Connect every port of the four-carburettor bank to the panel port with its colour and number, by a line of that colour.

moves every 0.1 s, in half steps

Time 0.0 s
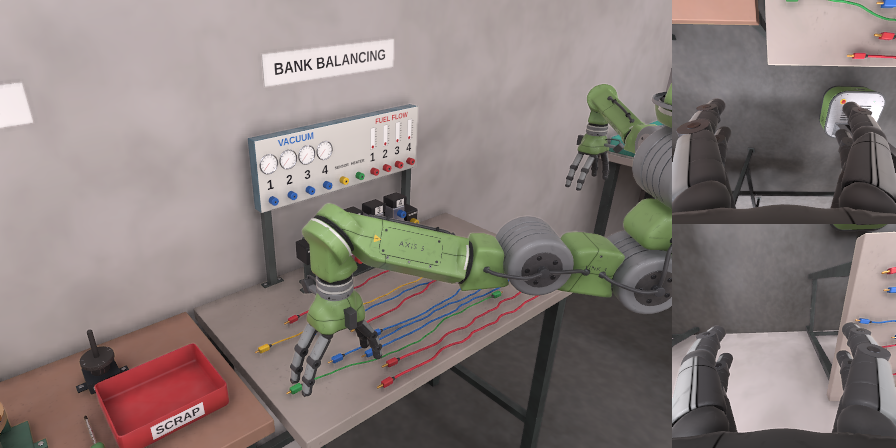C526 R692654634500600500419500442126t518426647i518574647m482574647r482426647e697602558 L492654425500600500581500558126t518574647i518426647m482426647r482574647e569601423

R501498497 L502498499
R501494497 L501494497
R501480497e498480501 L501482497e498482501
R501464497e498464501 L501464497e498466501
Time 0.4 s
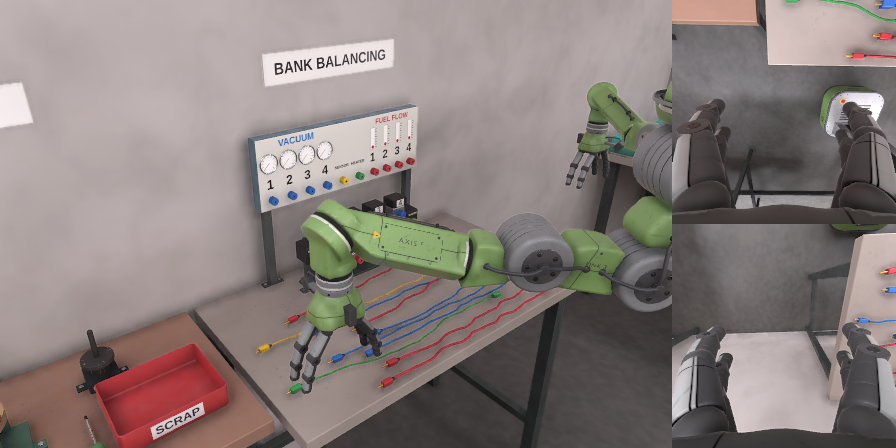C526 R692652634500600500419500442126t518426647i518574647m482574647r482426647e697601558 L492652425500600500581500558126t518574647i518426647m482426647r482574647e569600423

R501448497e498454501 L502450499e498454501
R502450495e498456501 L504452499e498456501
R502454495e498456501 L502454499e498458501
R501460496e498456501 L501458497e498458501
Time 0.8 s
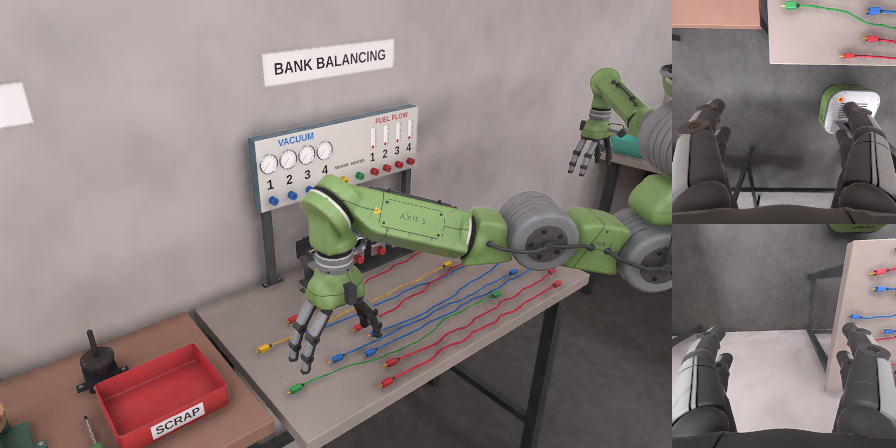C526 R692641634500600500419500442126t518426647i518574647m482574647r482426647e697592558 L492641425500600500581500558126t518574647i518426647m482426647r482574647e569591423

R499458498e498454501 L501458497e498458501
R501458497e498456501 L502460499e498460501
R501464497e500458500 L502464499e498464501
R503478497e500466500 L501478497e498472501
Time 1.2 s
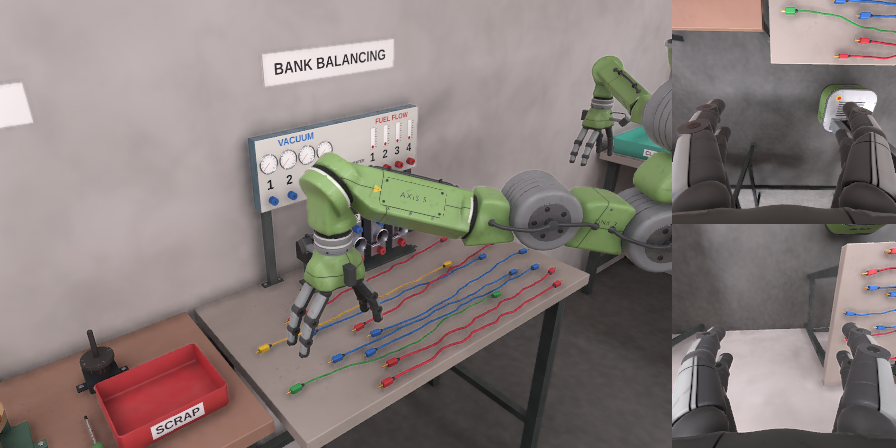C526 R692633634500600500419500442126t518426647i518574647m482574647r482426647e697583558 L492633425500600500581500558126t518574647i518426647m482426647r482574647e569582423

L501492497
R501498496
hold
hold
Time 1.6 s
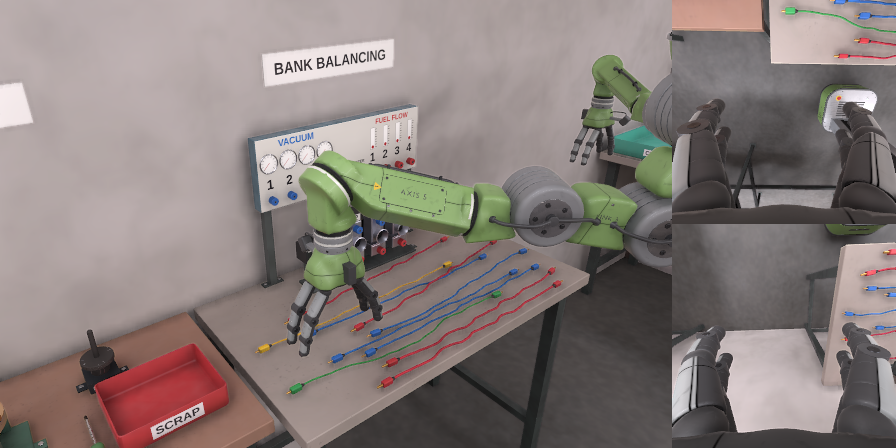C526 R692633634500600500419500442126t518426647i518574647m482574647r482426647e697582558 L492633425500600500581500558126t518574647i518426647m482426647r482574647e569581423

hold
R494496483500506500500t500505500i500495500m500495500r500505500 L506498506500506500500t500494500i500506500m500506500r500494500
R482496466500512500500t500511500i500489500m500489500r500511500 L514498516500514500500t500489500i500511500m500511500r500489500
R465500442500522500500t500512500i500489500m500489500r500511500 L521498531500524500500t500488500i500512500m500512500r500488500
